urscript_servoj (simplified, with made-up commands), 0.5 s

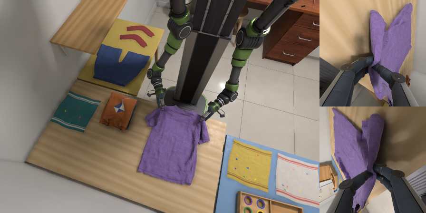R joints 42 -20 54 97 -76 29, 300 -155 59, 58 34 -74, -57 -48 -67, 0, tips 0 -5 146, 12 4 146, -12 6 148. L joints 17 -21 54 119 -64 24, 299 125 58, 58 -35 -74, 57 -48 67, 0, tips 0 4 146, 12 -5 147, -12 -7 147. Torso joints 844. Base. Camera 727 -52 1081, -39 -11 -91, -30 95 1
right: servoj([0.7276, -0.3508, 0.9444, 1.6847, -1.3278, 0.5109])
right: rq_move(255)
right: set_thumb([0.000, -0.005, 0.146])
right: set_index([0.012, 0.004, 0.146])
right: set_middle([-0.012, 0.006, 0.148])
left: servoj([0.3010, -0.3733, 0.9457, 2.0721, -1.1163, 0.4170])
left: rq_move(255)
left: set_thumb([0.000, 0.004, 0.146])
left: set_index([0.012, -0.005, 0.147])
left: set_middle([-0.012, -0.007, 0.147])
set_torso([0.844])
set_base([0.000, 0.000, 0.0000])

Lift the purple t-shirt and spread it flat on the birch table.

right: servoj([0.8094, -0.3485, 0.9091, 1.6204, -1.3671, 0.4654])
right: set_thumb([0.000, 0.019, 0.132])
right: set_index([0.012, -0.014, 0.137])
right: set_middle([-0.012, -0.015, 0.137])
left: servoj([0.3211, -0.3751, 0.9162, 2.0626, -1.1301, 0.3825])
left: set_thumb([0.000, -0.021, 0.131])
left: set_index([0.012, 0.015, 0.137])
left: set_middle([-0.012, 0.013, 0.137])
set_base([0.000, 0.000, 0.0002])
